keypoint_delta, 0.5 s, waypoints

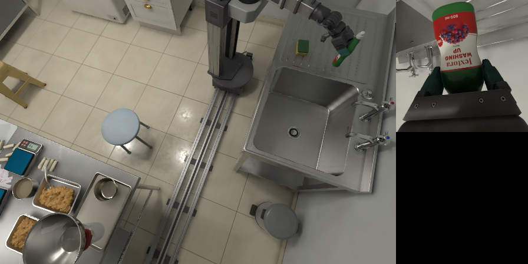R 738 942 761, 66 58 -48, 58 1 82, 77. Base. Camera 1997, -8 95 31, 100 8 0

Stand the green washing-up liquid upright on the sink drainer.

R560499592503503507497502500
